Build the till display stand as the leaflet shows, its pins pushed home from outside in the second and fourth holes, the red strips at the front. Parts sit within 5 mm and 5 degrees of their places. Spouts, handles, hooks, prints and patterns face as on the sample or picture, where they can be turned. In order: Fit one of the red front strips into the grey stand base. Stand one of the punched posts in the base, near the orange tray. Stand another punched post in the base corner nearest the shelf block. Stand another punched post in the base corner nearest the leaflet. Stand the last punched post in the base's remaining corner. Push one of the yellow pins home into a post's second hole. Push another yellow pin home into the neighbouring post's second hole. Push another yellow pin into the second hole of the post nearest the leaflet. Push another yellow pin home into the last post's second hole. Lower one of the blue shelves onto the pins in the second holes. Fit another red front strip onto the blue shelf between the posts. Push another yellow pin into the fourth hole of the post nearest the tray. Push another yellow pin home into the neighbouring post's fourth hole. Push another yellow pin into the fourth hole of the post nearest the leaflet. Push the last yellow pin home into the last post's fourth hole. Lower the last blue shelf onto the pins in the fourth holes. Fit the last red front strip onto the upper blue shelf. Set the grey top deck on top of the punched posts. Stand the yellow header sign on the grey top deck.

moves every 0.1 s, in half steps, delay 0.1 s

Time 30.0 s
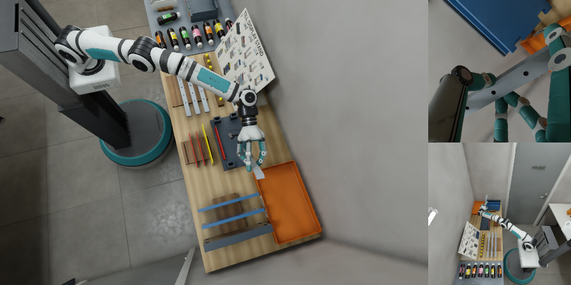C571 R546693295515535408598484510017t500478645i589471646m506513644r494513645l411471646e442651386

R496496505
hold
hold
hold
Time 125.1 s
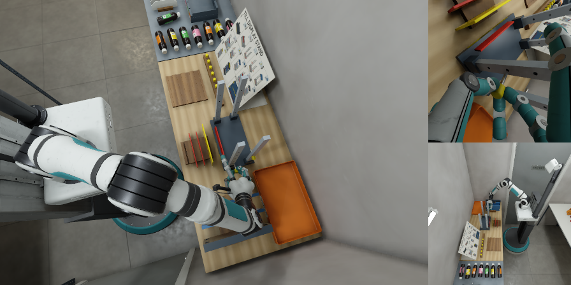C571 R531710290496565576593474527009t500486645i589471645m507509646r492510646l411471645e471590263

hold
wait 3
R496498502
hold
hold
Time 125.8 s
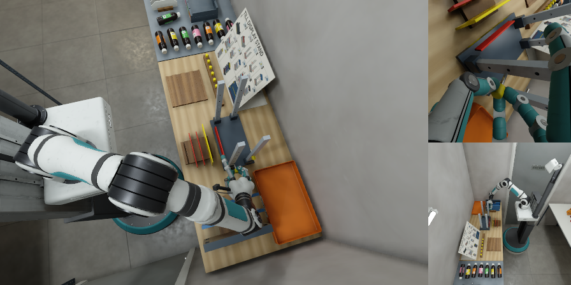C571 R531710290496565576593474527009t500486645i589471645m507509646r492510646l411471645e471590263

R498498501
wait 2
R499500503
R498500505
R497498511
R496498513
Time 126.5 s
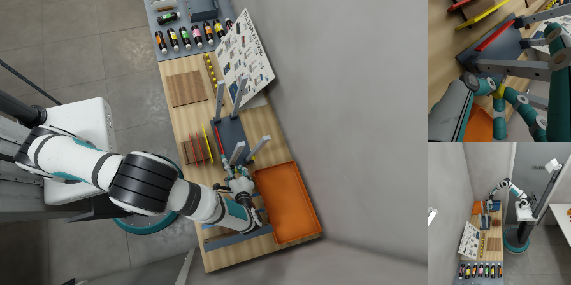C571 R531710291496565576593474527009t500486645i589471645m507509646r492510646l411471645e471590263

R495500512
R496502509
R499508507
R499512507
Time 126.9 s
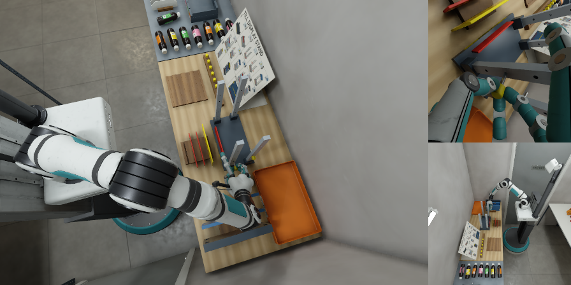C571 R530711293497565576593474527009t500487645i589471645m507509646r492510646l411471645e472590264

R499516507
R498518510498500501500
R498514513
R496508513
